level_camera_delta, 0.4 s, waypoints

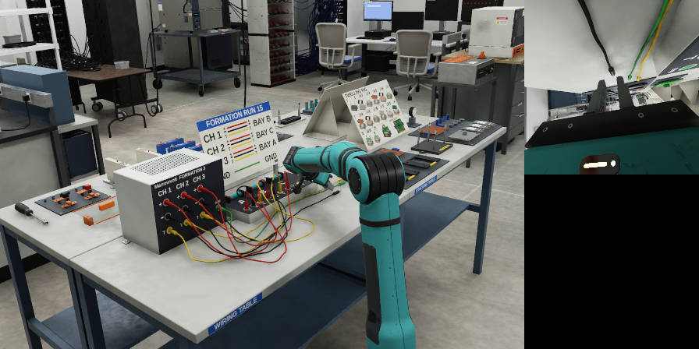R 217 746 1834, 54 67 51, -68 0 73, 20. Camera 795, -2 35 94, 100 5 0

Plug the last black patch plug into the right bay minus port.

R521513521500499500500
